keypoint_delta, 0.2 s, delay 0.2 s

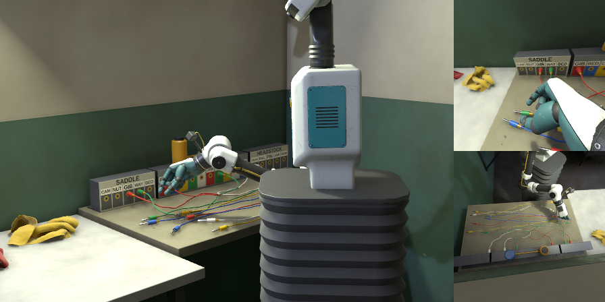R -205 522 1954, -55 72 -42, -59 2 81, 12, tips 15 28 125, 15 66 125, 6 44 74, -10 41 66, -21 39 60. Base. Camera 1442, 0 20 98, 100 1 0

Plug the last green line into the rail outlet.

R504500505497500503502499496t500500500i500500501m500500500r500500500l501500499 B498498499
